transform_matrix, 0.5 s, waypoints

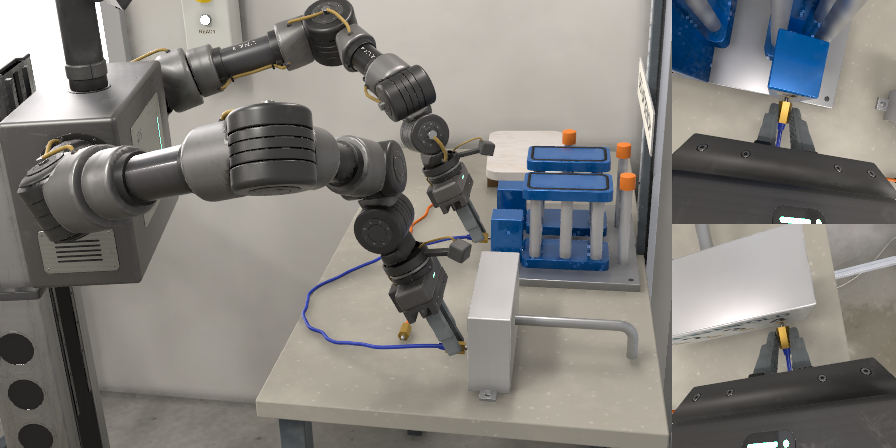R 601 -284 60, 44 -9 -89, -21 -98 0, 17. L 682 95 61, 43 -10 -90, -22 -98 0, 17. Base. Camera 492 -1485 771, -4 92 -40, 100 2 -6
right matrix: 0.874 -0.209 0.439 0.601 -0.186 -0.978 -0.095 -0.284 0.449 0.001 -0.894 0.060; gripper: 0.017
left matrix: 0.874 -0.218 0.435 0.682 -0.194 -0.976 -0.100 0.095 0.446 0.003 -0.895 0.061; gripper: 0.017
base: 0.000 0.000 0.000

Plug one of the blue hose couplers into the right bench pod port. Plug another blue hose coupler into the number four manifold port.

right matrix: 0.870 -0.211 0.446 0.618 -0.187 -0.978 -0.097 -0.288 0.457 0.001 -0.890 0.061; gripper: 0.000
left matrix: 0.870 -0.218 0.442 0.698 -0.193 -0.976 -0.101 0.091 0.453 0.002 -0.891 0.061; gripper: 0.000
